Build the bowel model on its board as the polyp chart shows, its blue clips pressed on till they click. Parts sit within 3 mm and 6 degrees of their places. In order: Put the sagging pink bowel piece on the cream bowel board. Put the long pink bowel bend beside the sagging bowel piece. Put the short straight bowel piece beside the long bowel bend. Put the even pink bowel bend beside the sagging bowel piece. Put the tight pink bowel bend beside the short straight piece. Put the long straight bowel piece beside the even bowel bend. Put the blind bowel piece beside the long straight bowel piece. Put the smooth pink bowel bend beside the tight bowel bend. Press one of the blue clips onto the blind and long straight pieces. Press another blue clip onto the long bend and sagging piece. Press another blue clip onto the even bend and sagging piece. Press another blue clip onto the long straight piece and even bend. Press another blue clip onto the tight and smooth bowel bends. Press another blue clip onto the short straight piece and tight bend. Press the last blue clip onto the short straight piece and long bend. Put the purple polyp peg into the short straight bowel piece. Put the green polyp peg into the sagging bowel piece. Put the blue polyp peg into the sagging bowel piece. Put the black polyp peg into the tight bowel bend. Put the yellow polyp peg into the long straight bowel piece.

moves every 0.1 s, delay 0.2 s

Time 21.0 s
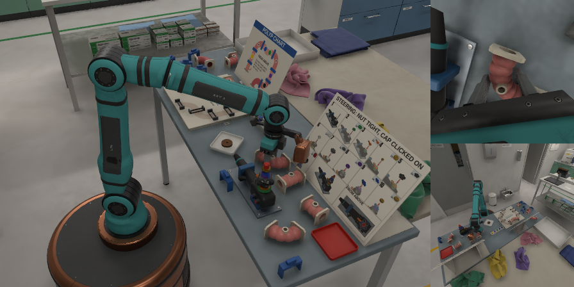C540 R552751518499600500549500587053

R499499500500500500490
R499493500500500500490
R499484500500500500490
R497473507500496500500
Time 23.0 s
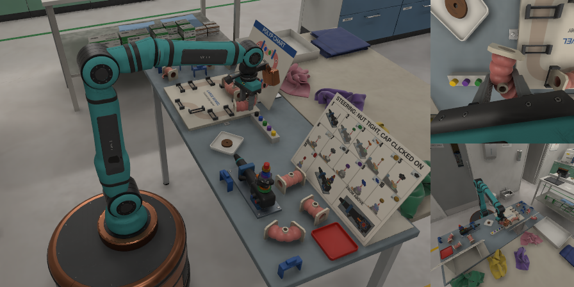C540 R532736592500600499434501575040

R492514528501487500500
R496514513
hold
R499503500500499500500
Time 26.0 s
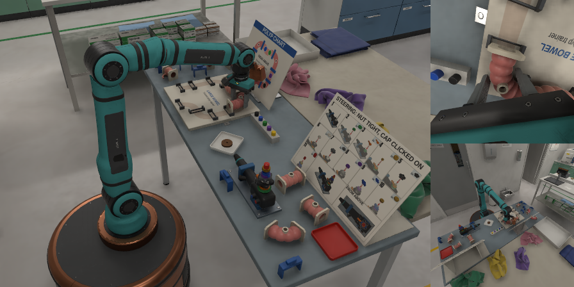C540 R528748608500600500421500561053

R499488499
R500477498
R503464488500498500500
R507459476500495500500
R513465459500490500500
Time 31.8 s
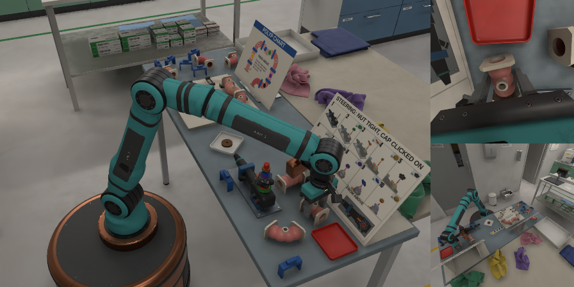C540 R580751460500600500416500445038

R499497501500500500490
R499487501500500500490
R497476503500501500500
R492464513500505500500
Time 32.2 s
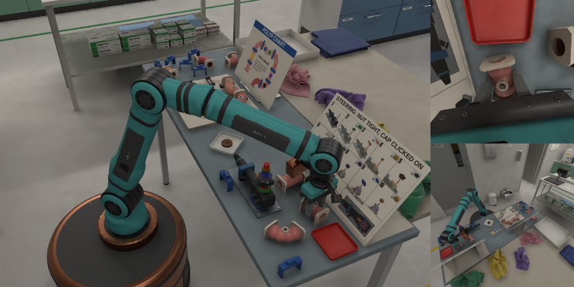C540 R580751460500600500416500445038

R485459526500510500500
R477460540499515500500
R472466549500518500500
R469475556500520500500
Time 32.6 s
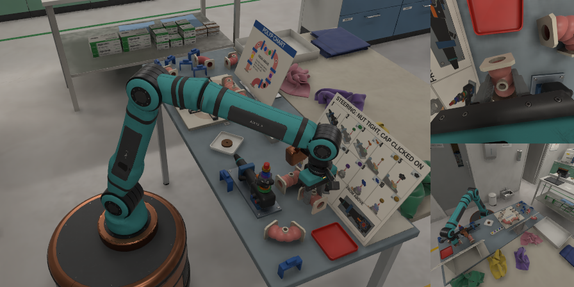C540 R578740466500600500413500451038

R467482559501521500500
R466489561500522500500
R465493561501522500500
R465496561501522500500
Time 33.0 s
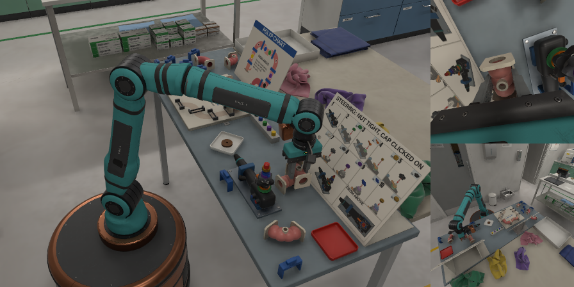C540 R567732484500600500404499473038

R466496561501522500500
R466496561501522500500
R466496562500522500500
R465496562501523500500
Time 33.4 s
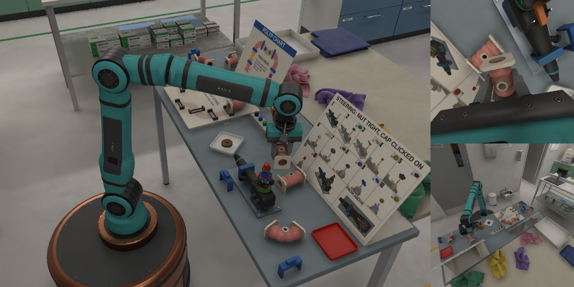C540 R554731508499600500400499503038

R465497562501523500500
R465497561501523500500
R466496561501522500500
R466496562501522500500
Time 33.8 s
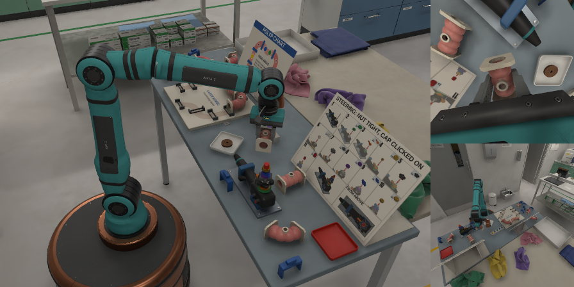C540 R543730529499600500405500530038

R466496562501522500500
R466496562501522499500
R466496562501522499500
R466497562501522500500
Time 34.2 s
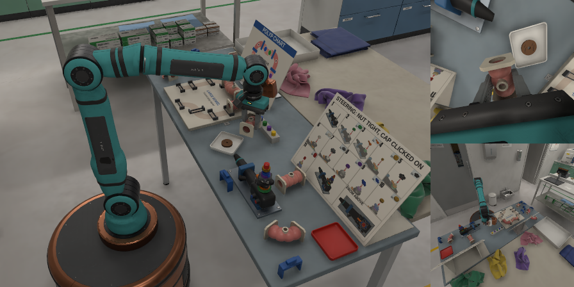C540 R533729547499600500414500551038

R466497562501523500500
R466497562501523500500
R466497562501523500500
R466500561501522500500
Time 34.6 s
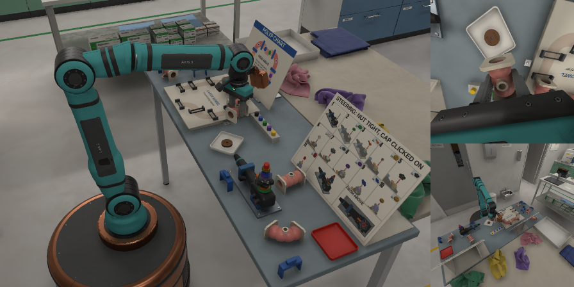C540 R521728568500600500431500572038

R467507559501521500500
R472519551501518500500
R478529540501514500500
R487532525501509501500
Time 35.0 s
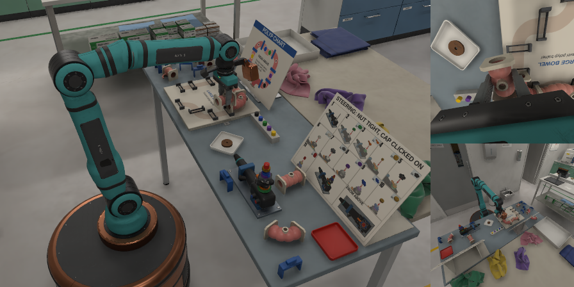C540 R510729588501600500451500587038

R493528513
R497518505
hold
hold
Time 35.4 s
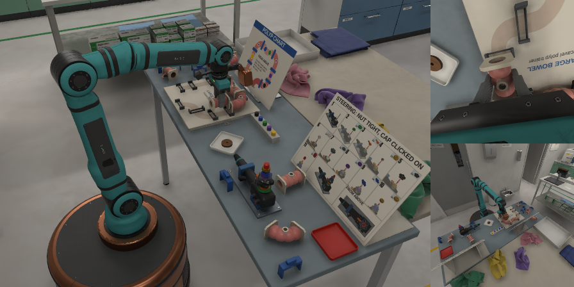C540 R506740597500600500461500592038

hold
hold
hold
R500499499
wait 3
R503502500500501499500
R506506501
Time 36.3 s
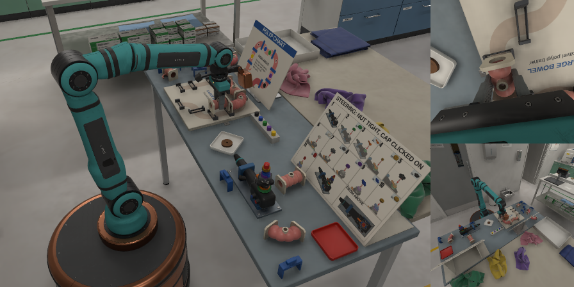C540 R505741597500600501461499592038

R506510501
R503511501
R501511500
R500510500
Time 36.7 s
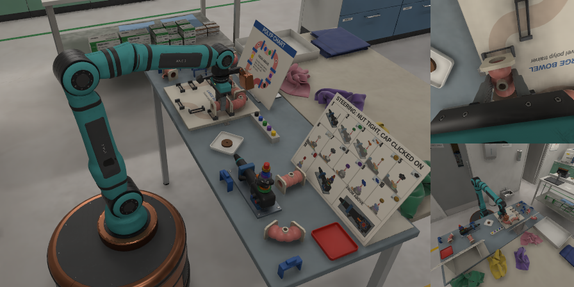C540 R507744597500600501462500592038

R500508499
hold
hold
hold
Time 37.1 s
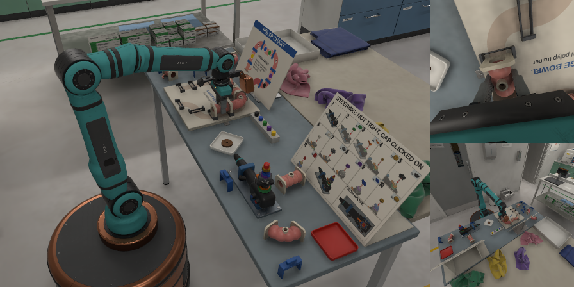C540 R507747597500600501462500592038

R499500499500500500515
hold
hold
hold
R499492500
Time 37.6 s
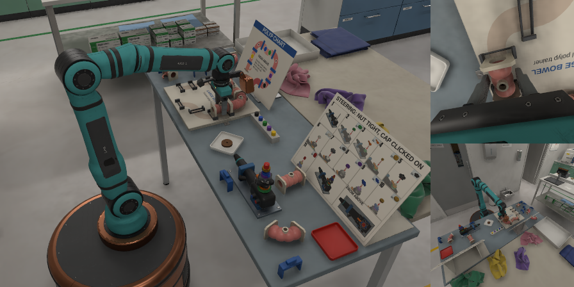C540 R507748597500600501461500592053

R500482499
R502469493
R505460481500501500500
R510461466500503500500
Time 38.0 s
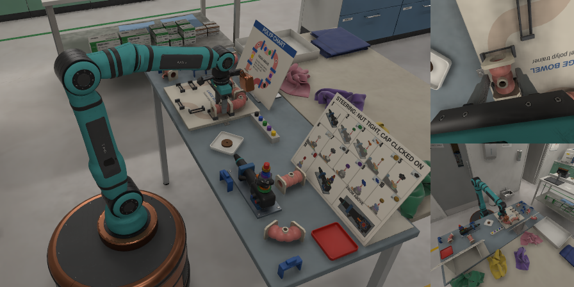C540 R508743597500600501461500592053

R516471451500504500500
R521483441499505500500
R524493436499505500500
R526498435499506500500
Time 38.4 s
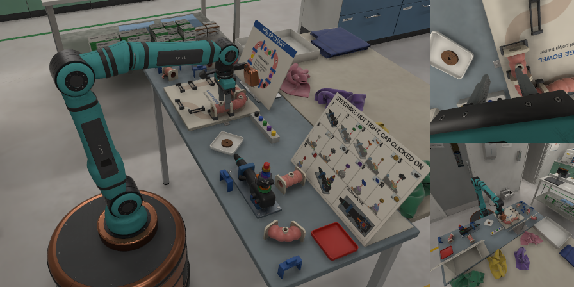C540 R512733586500600501464499593053

R527500435499506499500
R528500436499506499500
R529500436499505499500
R530499436499505500500
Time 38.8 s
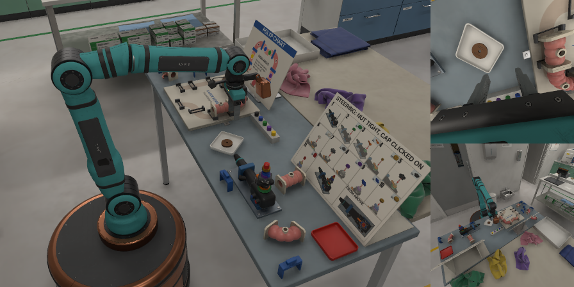C540 R522732561500600501472499596053

R531500436499505500500
R531500436499506500500
R530500436499506500500
R529500436499506500500
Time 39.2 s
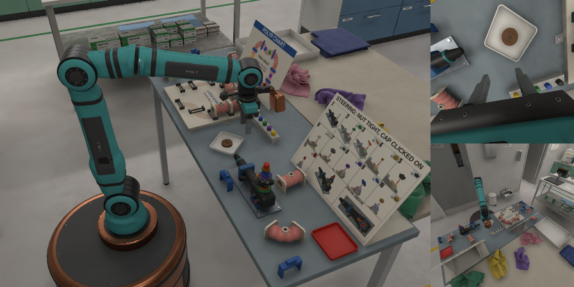C540 R531732543500600501477499597053

R529500436499505500500
R528500436499505499500
R527500435499505499500
R525500434499506500500
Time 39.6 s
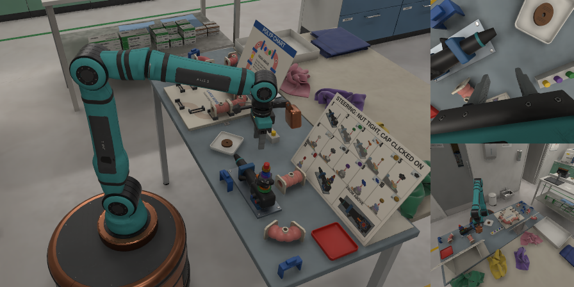C540 R542732521500600501484499599053

R523500434499506500500
R521500433499506500500
R518500432499505500500
R515500431499505500500
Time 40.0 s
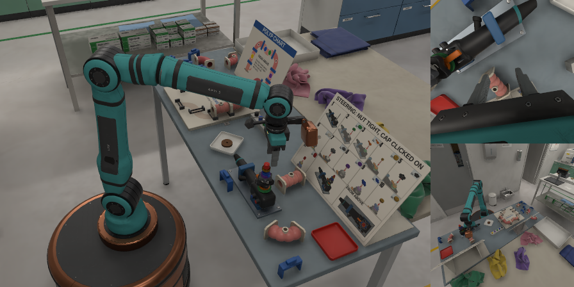C540 R551732499500600501491499600053

R512501431499505500500
R508502431499506500500
R504502430499506500500
R499502430499506500500
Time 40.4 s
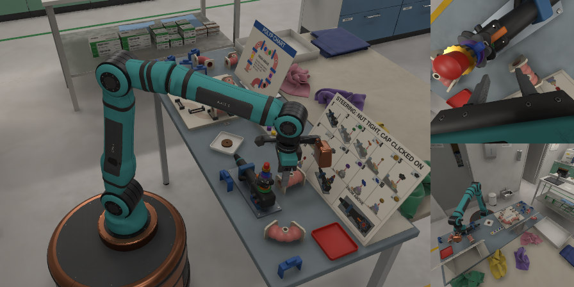C540 R556732476500600501497499600053

R495504430499505500500
R491505434499505500500
R489506438499505500500
R489509451499504500500
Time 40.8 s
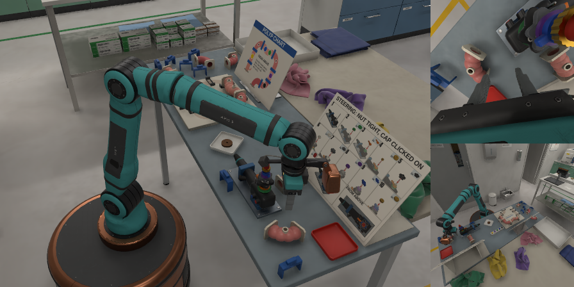C540 R556734449500600501504499600053

R491513467
R494513483499501500500
R497508493
hold
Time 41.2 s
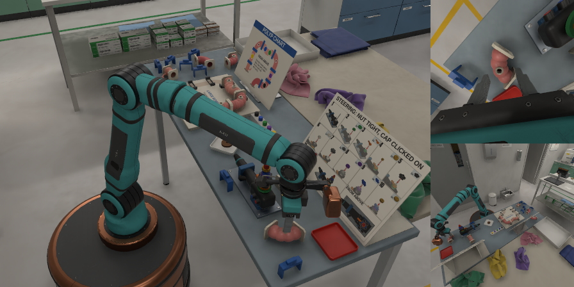C540 R554737436500600501508499600053

hold
hold
R499506500
R499515500
R499524500
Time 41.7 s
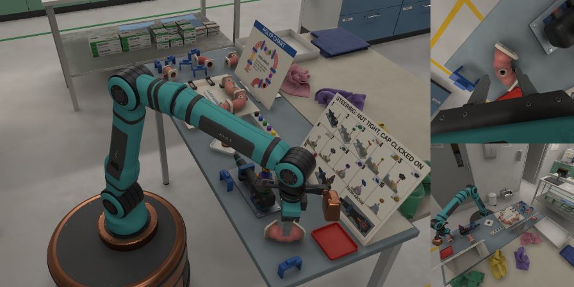C540 R553739435500600500508500600053

R499527500
R499524500
R499520500
R499511500
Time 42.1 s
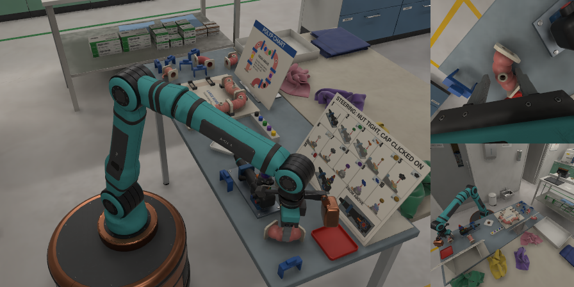C540 R554746435500600500508500600053

hold
hold
hold
R499499500500500500460
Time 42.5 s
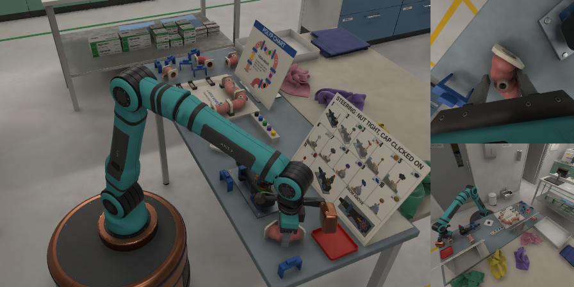C540 R554751435500600500508500600053

R499499500500500500460
R499499500500500500460
R499499500500500500490
R499497500500500500490
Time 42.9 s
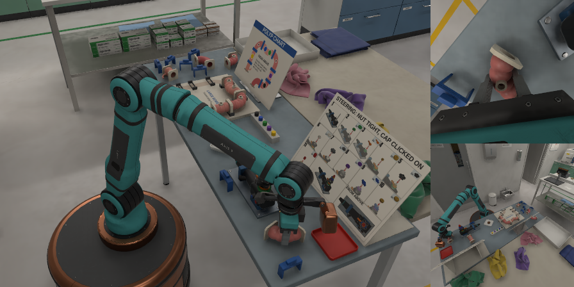C540 R554751435500600500508500600039

R499487500500500500490
R500476502500499500500
R508464511500495500500
R518459524500490500500
R528463542500483500500
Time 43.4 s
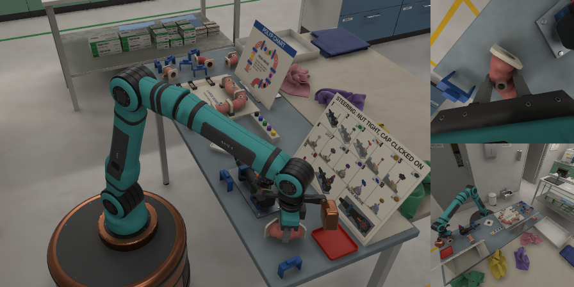C540 R554747435500600500508500600039

R532470557500478500500
R528476568501475500500
R521479574501474499500
R512481577501474499500
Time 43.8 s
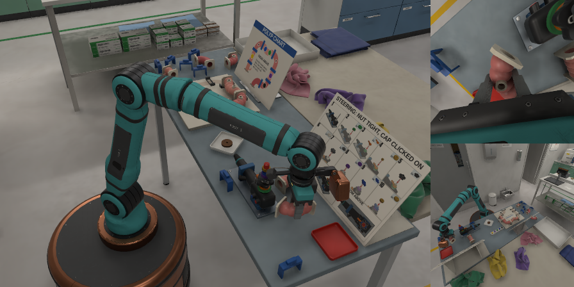C540 R563735450499600499487501599039

R505483579501474499500
R498485579501474500500
R492486579501474500500
R487486579501474500500
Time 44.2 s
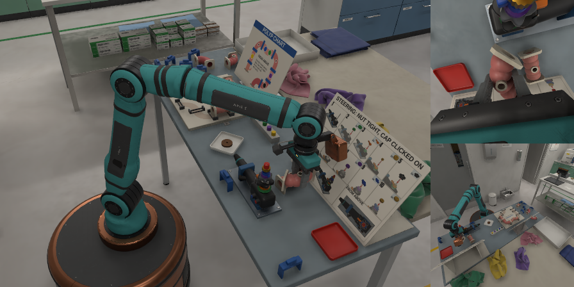C540 R568729476500600499458501591039

R483487579501473500500
R481490579501473500500
R478492579501473500500
R476496578501474500500
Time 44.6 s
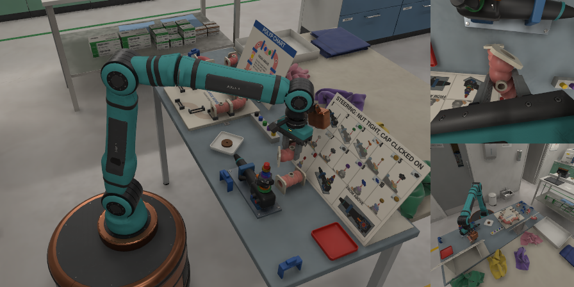C540 R563725506500600499429501570039

R474497577501474500500
R473499577501473500500
R471499577501473500500
R470499576501473500500
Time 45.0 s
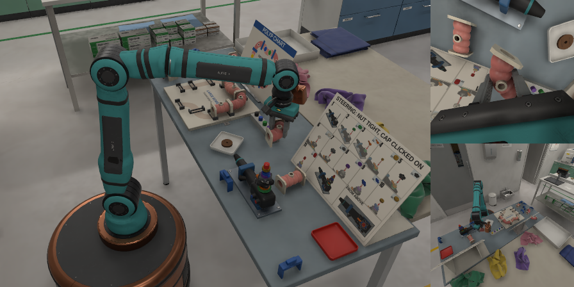C540 R556724529500600499412501548039

R469500576501473501500
R469500576501473501500
R469500576501473501500
R469500575501473500500
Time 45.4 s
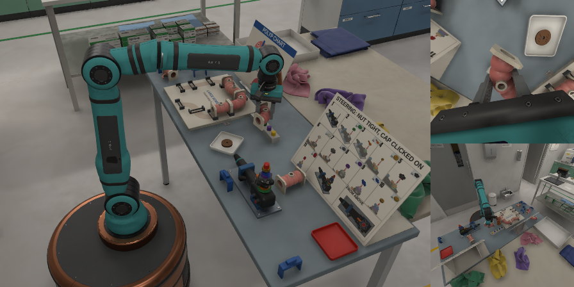C540 R545724558500600499401500513039

R468499575501473500500
R468499575501474500500
R468499576501474501500
R469500576501473501500
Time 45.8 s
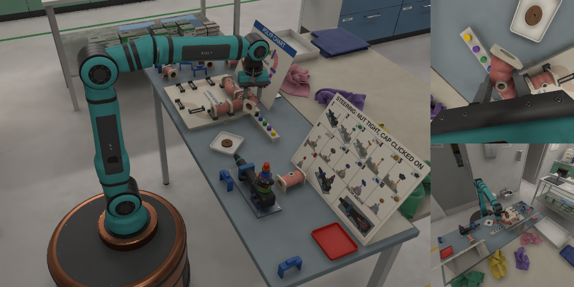C540 R536725581501600499401500485039

R469500576501473501500
R469500576501473500500
R470500576501473500500
R471500576501473501500
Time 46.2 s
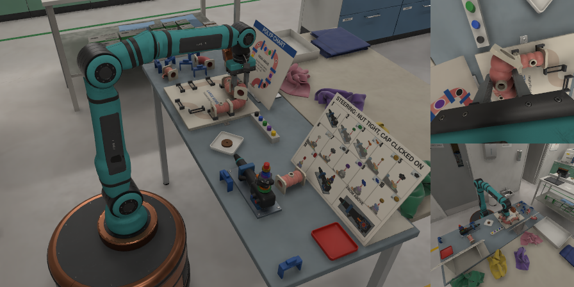C540 R524725610501600499412500452039

R472500576501473501500
R473500577501473501500
R474501577501473500500
R477505576501474500500
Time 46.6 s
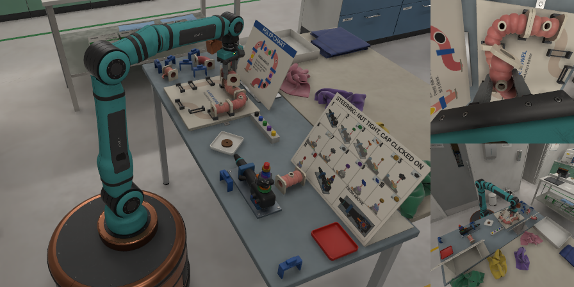C540 R516725632500600499429500429039

R479512572501475500500
R484526558501480501500
R489536540501486501500
R495538520
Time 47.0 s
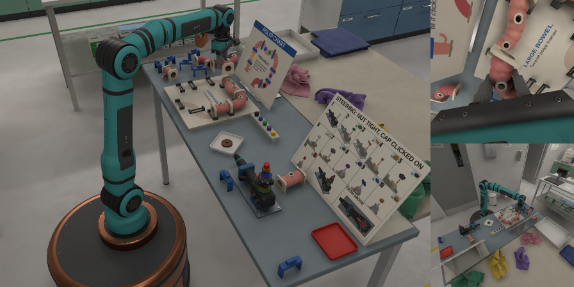C540 R508729660501600499456500410039

R498532508
R499518501
R499508499
R500501499
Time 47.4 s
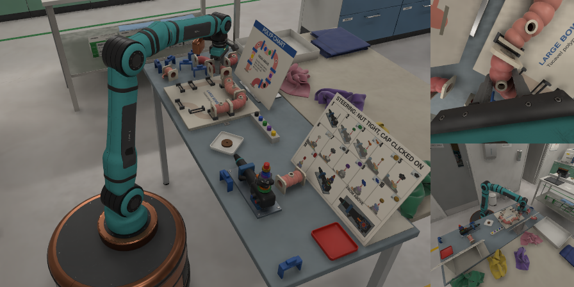C540 R506740666500600500462500408039

hold
hold
hold
R500502495500499500500
R501505492
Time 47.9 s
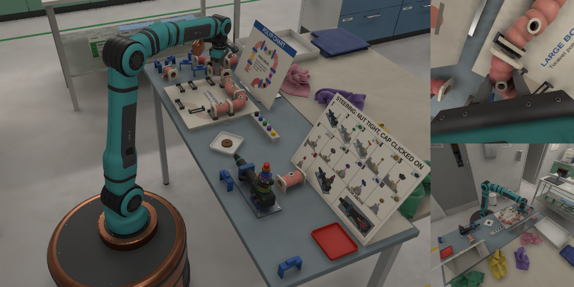C540 R506741666500600500462500408039

R502509491500499499500
R501511494
R500512496
R500511498
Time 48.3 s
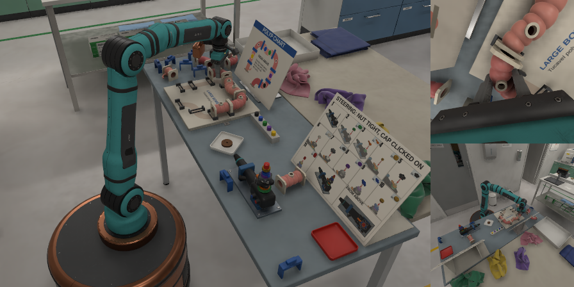C540 R507743664500600500463500407039

hold
R500503499
hold
hold
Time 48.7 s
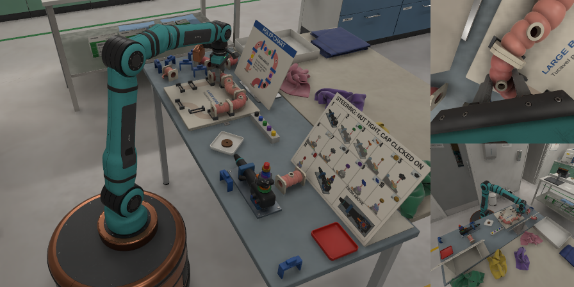C540 R507747663501600500463500407039

R500500499500500500514
hold
hold
hold
R499493499
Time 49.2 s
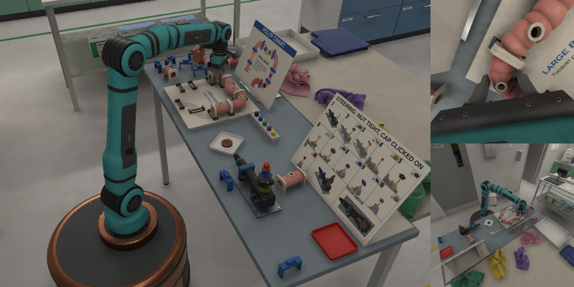C540 R507747663501600500463500407053

R499483500500501500500
R498471506500505500500
R496461516500513500500
R495462530500525500500
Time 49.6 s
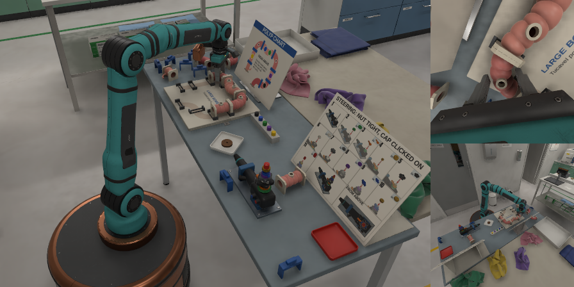C540 R507745664501600500462500407053

R495471545500536500500
R499485555500544500500
R504496560500548500500
R511502559500550500500
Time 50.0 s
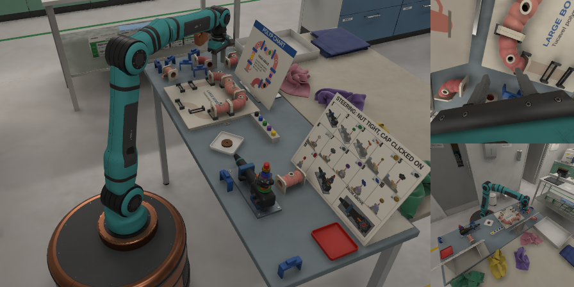C540 R505733674501600500436500423053

R518504557501550500500
R526504554501549500500
R532504550501548500500
R535504543501545500500
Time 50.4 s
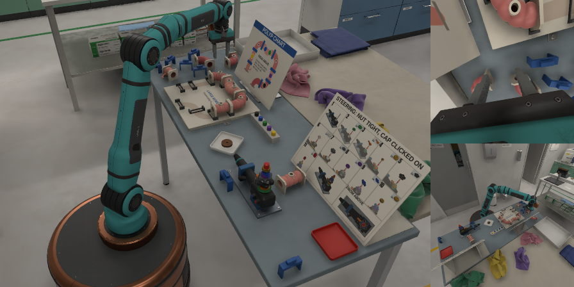C540 R511734697500600499402500479053

R535504536501540500500
R529506525501531499500
R520510516500521499500
R510510507500511499500
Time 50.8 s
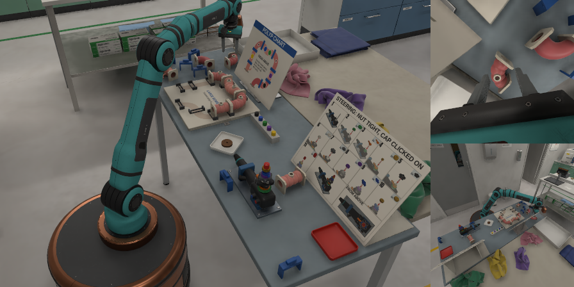C540 R521735710499600500403499523053

R504506502
hold
hold
hold
